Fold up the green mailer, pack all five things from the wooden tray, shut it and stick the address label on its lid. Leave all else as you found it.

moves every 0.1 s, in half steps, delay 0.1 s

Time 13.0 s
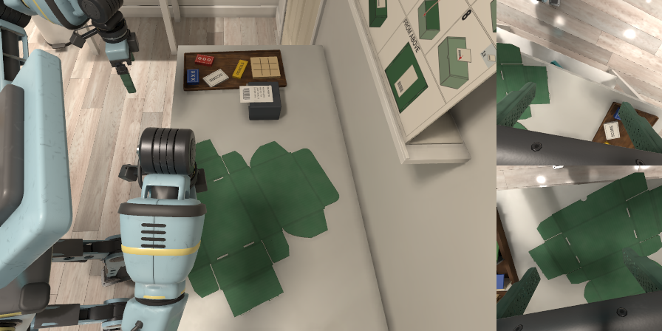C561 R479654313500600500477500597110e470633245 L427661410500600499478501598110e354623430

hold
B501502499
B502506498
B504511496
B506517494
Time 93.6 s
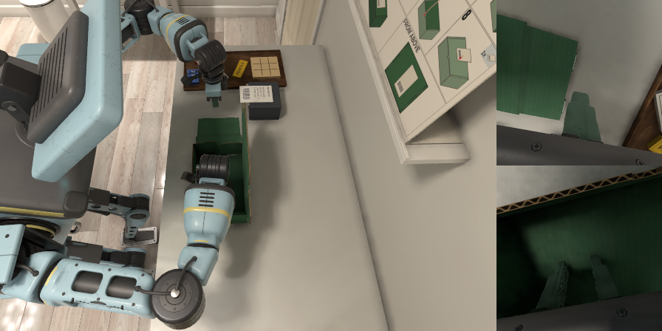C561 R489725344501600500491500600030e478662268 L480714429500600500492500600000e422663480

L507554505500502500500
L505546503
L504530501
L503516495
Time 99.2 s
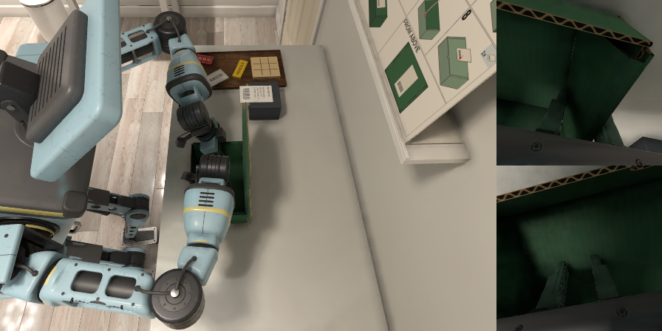C561 R489725344501600500491500600030e478662268 L489721384535594504492498600030e449660456

L511504516498500478500
L510504508501500482500
L509510504502500487500
L507518503501500494500
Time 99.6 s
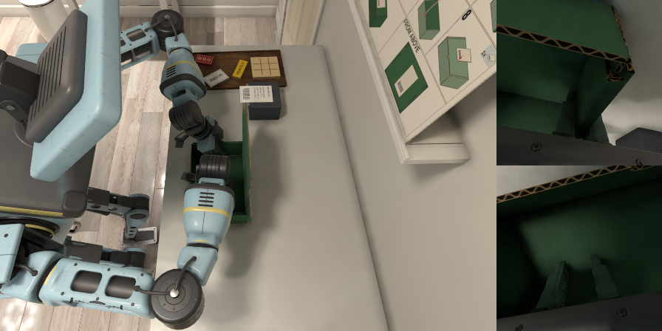C561 R489725344501600500492500600030e477662268 L491720387548588503493500600010e446662460

L505528505e502504498
L503536506e498510502
L503538506
L503536508
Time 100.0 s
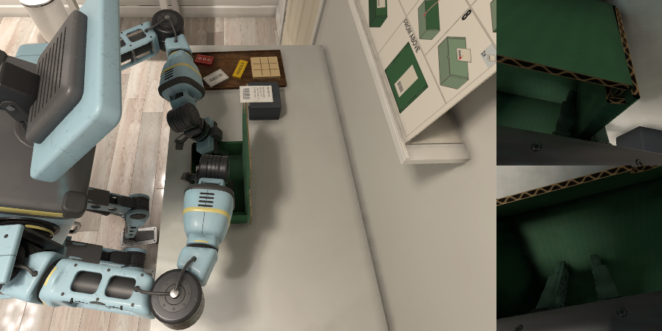C561 R489725344501600500492500600030e478662268 L491722387551586503494500600010e446662460

L502540510
L502544512
L503546514
L503548516
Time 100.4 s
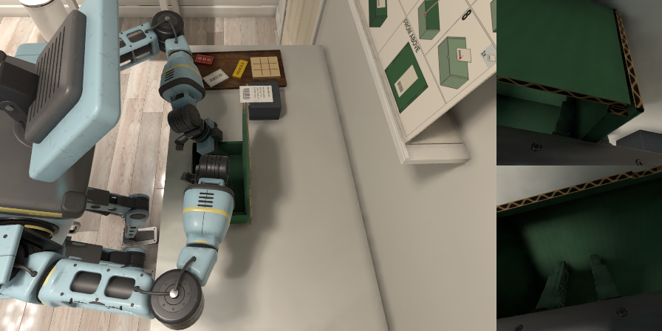C561 R489725344501600500492500600030e478662268 L491723387550587503494501600010e446662460

L505548515
L505548515
hold
hold
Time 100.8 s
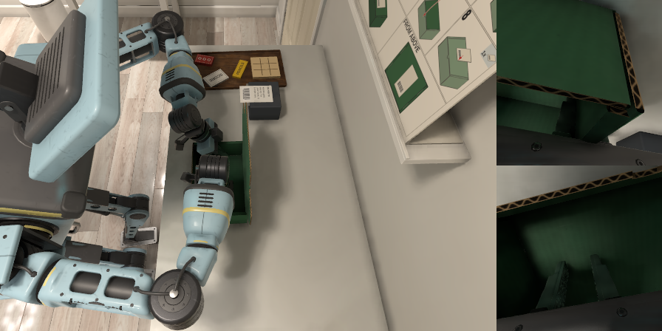C561 R489725344501600500492500600030e478662268 L491723387549587503493501600010e446663460

R496490499 L506526509502500498495
R492452499 L505506503502500498495
R494412501500502500500 L507498503501500496495
R491396496 L505494505
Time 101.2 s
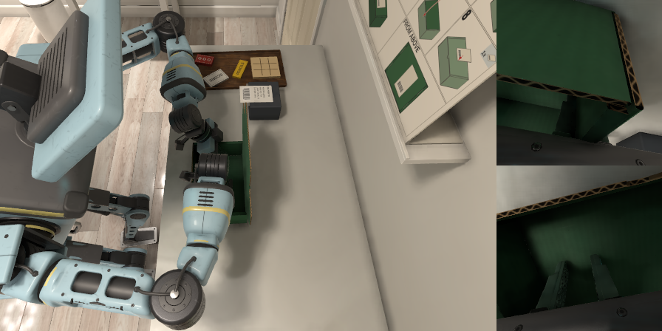C561 R488721344500600500491500600030e477660268 L491723387548588503493500600009e446662460

R489402476e491446473 L494496523
R492418449500500502470e483450452 L486498545
R494446422 L479498563
R494468403 L477498573
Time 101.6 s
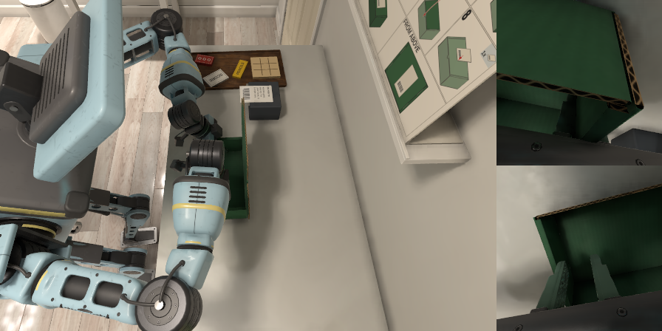C561 R486701338500600500492500600030e475649262 L490723392549587503494500600009e443662464

R495482395 L474502578
R497482395 L476502578
R497482395 L478500569500498500500e431492543
R494482393 L482500556500498500525
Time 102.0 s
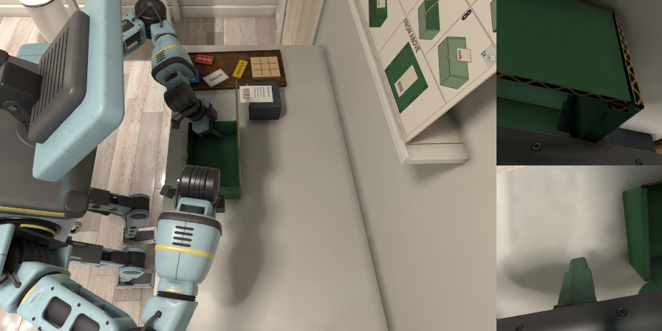C561 R485695317500600501492499600000e467648242 L485722408550587503494500600009e427662477

R494482393e437498414 L489502530
R496482393 L496500511500500502500
R497482395 L498474500499500508500
R495484397 L496444499499500516500
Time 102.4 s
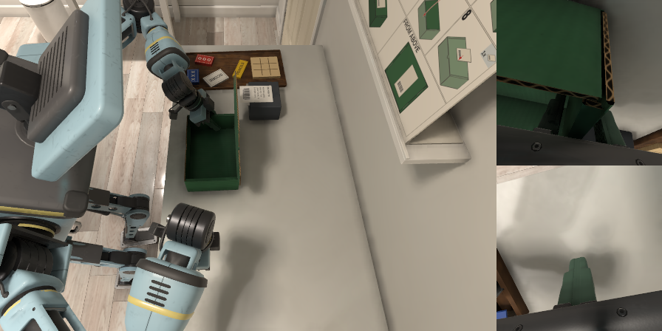C561 R484690294500600501492499600000e454648223 L483722416549587503493500600034e419661481

R496484411 L489420498498500525500
R498488433 L484414499497500529536
R499494464 L476422500496500533500
L465436500496500535500
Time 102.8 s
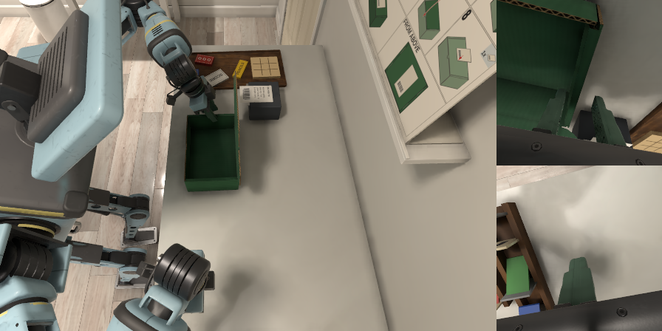C561 R482687275499600501492499600000e441651213 L481707416535594502493500600042e420654481

L459442499496500535500
L459444499496500533500e506468491
L463450499497500529500
L471462499500500522500
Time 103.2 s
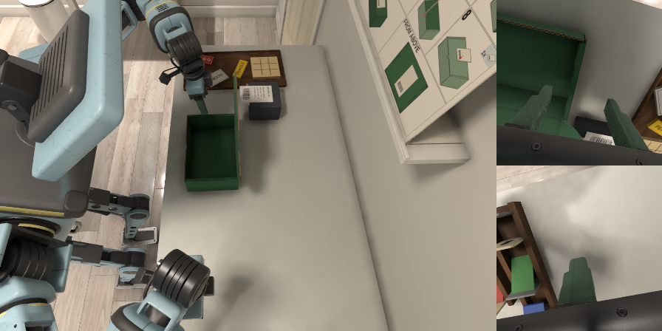C561 R482687274499600500492500600000e441651212 L473693416511599500493501600070e421647479

L486480501501500514500
hold
R500500500
hold
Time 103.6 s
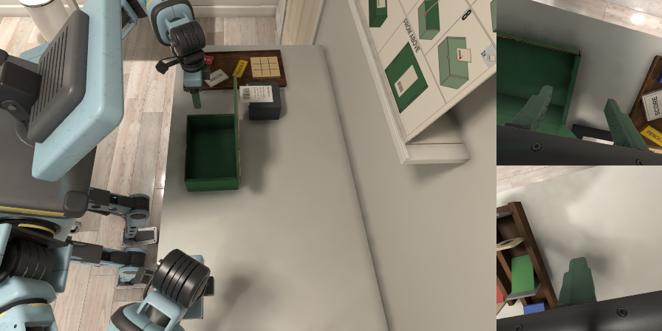C561 R482687273499600500493500600000e441651212 L469688416500600500493500600070e423644478

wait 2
R500500498 L498502498
R498500498
R498500498
hold
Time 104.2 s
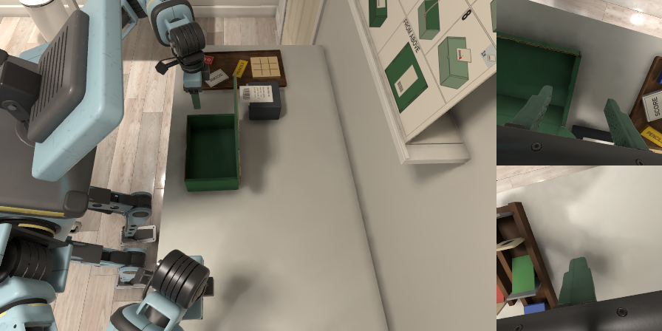C561 R482687273499600500492500600000e440651212 L469688416500600500493500600070e423644478

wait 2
B500502500
B499506500
B499511499
R498498502500500498500 B498516499
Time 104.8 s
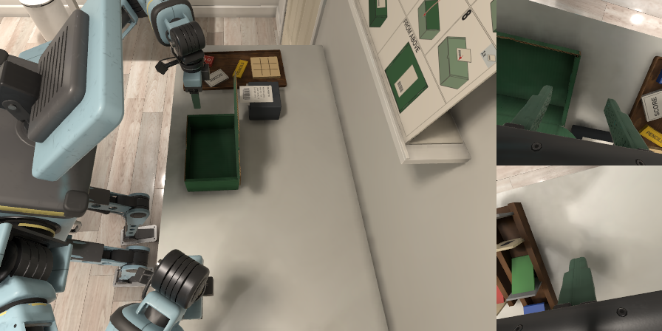C561 R482687274499600500493500600000e440652213 L468688417499600500493500600070e422644479

B498520498
B497523498
B497527498
B497530498
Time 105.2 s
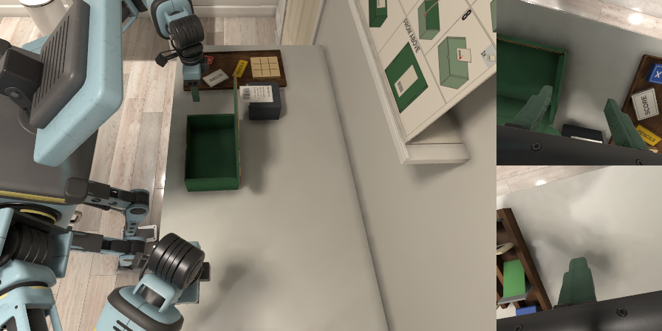C561 R480687281500600500493500600000e437652220 L467688424500600500494500600070e421644486

B496533498
B496535497
B496536497
B496537497
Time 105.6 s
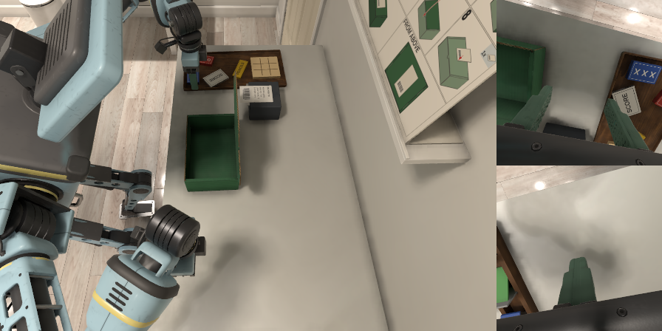C561 R476687295500600500494500600000e433652233 L465688438500600500495500600070e419644500

B496537497
B496537497
B496537498
B496536498
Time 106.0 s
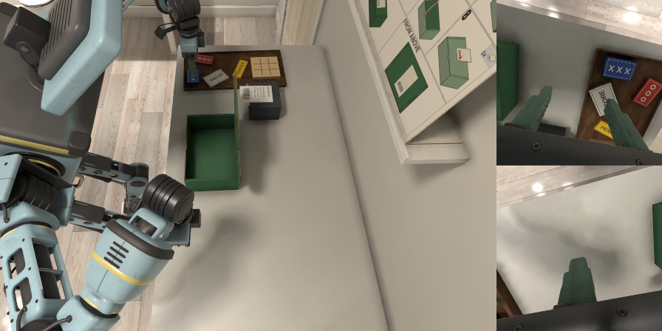C561 R472687310500600500495500600000e429652249 L462688453500600500496500600070e417644515

B496533497
B496530497
B497528498
B498525498
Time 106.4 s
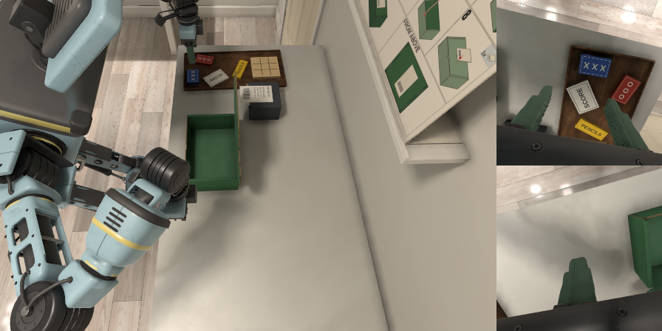C561 R469687323500600500495500600000e425652263 L460688466500600500496500600070e415645529

B498521498
B498516499
B498512500
B499508500
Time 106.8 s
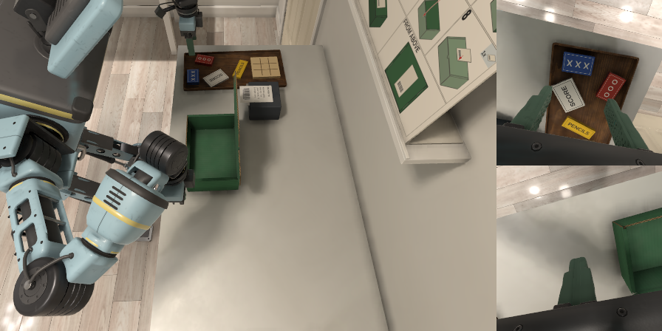C561 R467687332500600500496500600000e423652272 L458689475500600500497500600070e414645538

hold
hold
hold
hold
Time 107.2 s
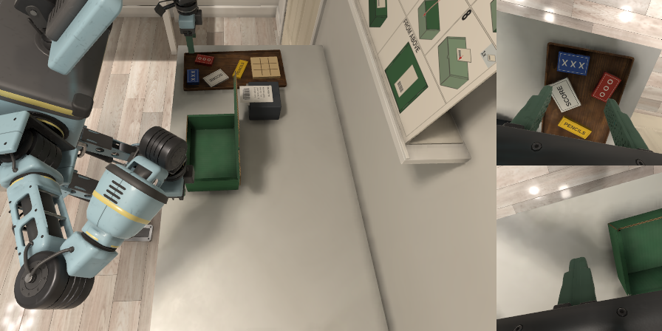C561 R467687334500600500496500600000e422652274 L458689477500600500497500600070e414645540

hold
hold
hold
hold
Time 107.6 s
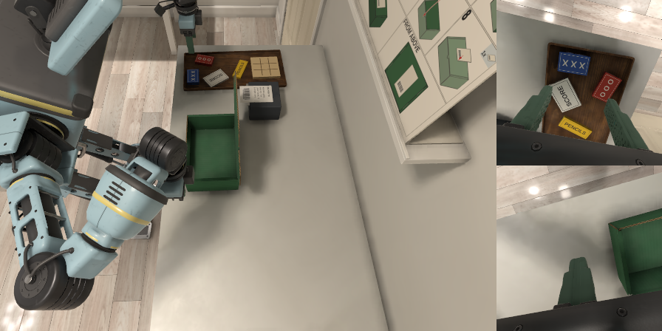C561 R467687334500600500496500600000e422652274 L458688477500600500497500600070e414644540

Re502506502 L497530496500498500517
L492560491500496500500
L490582490500494500500
L490588488500492498500
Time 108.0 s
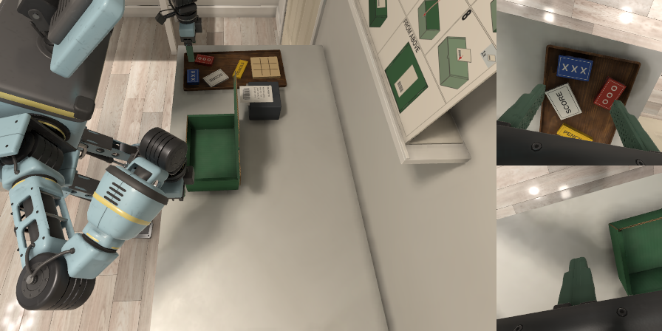C561 R467687334500600500496500600000e423652274 L457697476499600500495500600087e415648540

L490582488
L492562491500496500500
L495534495e502508502
Le500498502
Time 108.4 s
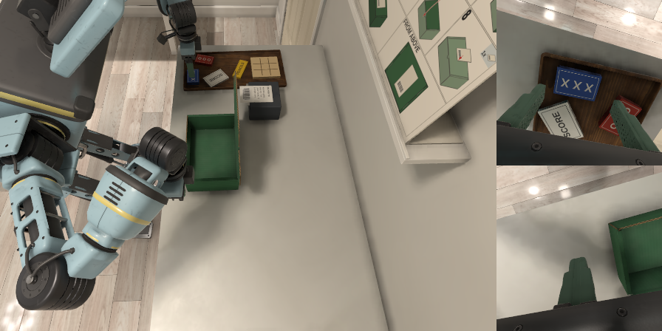C561 R467687334500600500496500600000e423652274 L455713474499600500491500600087e416655541

hold
hold
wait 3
L502498500
hold
